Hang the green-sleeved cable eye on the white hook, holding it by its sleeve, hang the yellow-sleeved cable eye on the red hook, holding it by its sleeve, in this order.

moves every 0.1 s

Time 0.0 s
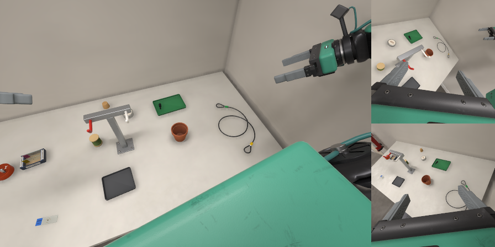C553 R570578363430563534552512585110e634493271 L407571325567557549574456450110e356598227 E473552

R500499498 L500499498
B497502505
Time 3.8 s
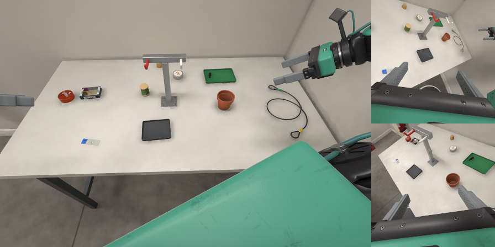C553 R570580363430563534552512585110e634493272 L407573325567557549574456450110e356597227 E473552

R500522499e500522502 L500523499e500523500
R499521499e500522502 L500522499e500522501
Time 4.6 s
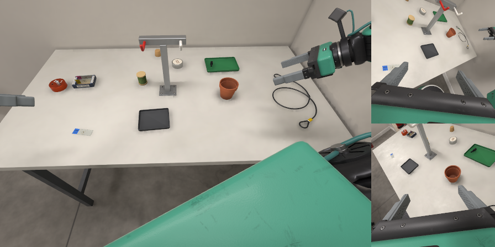C553 R570580363430563534552512585110e634493272 L407573325567557548574456450110e356597226 E473552

R500520498e500521501 L500520499e500522501
R500520498e500521501 L500520499e500521501
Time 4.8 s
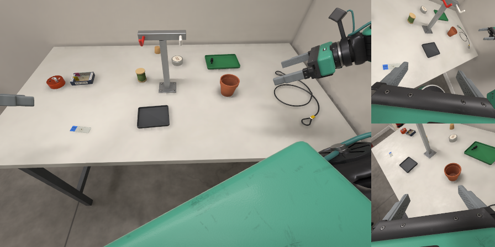C553 R570580363430563534552512585110e634493272 L407573325567557548574456450110e356597227 E473552

R500520499e500522502 L500521499e500521501
R500521499e500522502 L500521498e500522500
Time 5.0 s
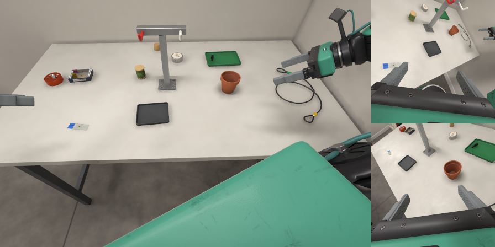C553 R570580363430563534552512585110e634494272 L407573325567557548574456450110e356598227 E473552

R500521499e500522502 L500522498e501523500
R500520499e500521502 L500521499e500522501
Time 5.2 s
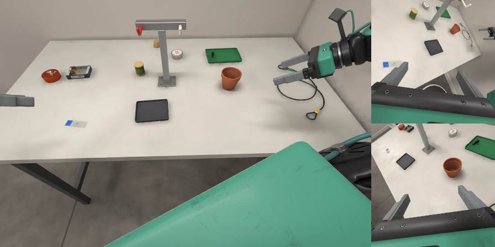C553 R570580363430563534552512585110e634493272 L407573325567557548574456450110e356597226 E473552

R500520499e500521501 L500520499e500521501
R500519499e499520501 L500518499e500520502
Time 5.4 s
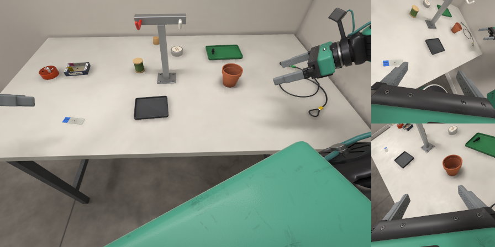C553 R570580363430563534552512585110e634493272 L407573325567557548574456450110e356597227 E473552

R500516498e498519499 L500516499e500519503
R500512498e498516499 L500512499e500517503
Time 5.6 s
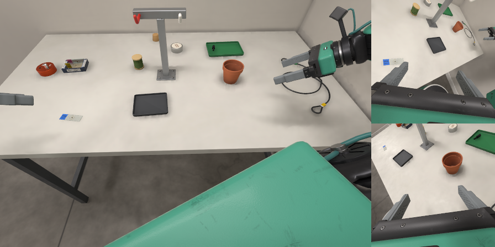C553 R570579363431563534552512585110e634492272 L407572325567557548574456450110e356597227 E473552

R500508499e499511500 L500508498e500511502
hold
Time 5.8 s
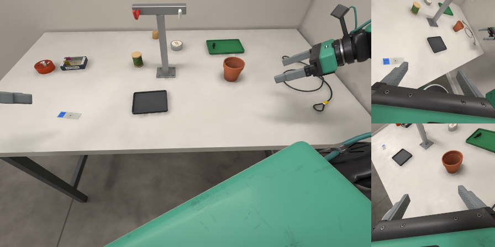C553 R570578363431563534552512585110e634493271 L407571325567557548574456450110e356597227 E473552

L500501499
hold
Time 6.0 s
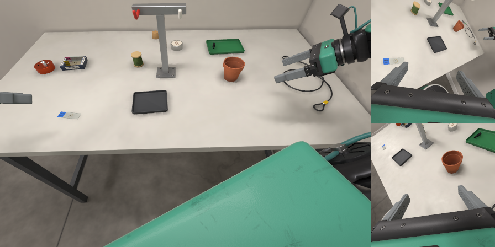C553 R570578363430563534552512585110e634493271 L407571325567557548574456450110e355597227 E473552

hold
hold
E499499
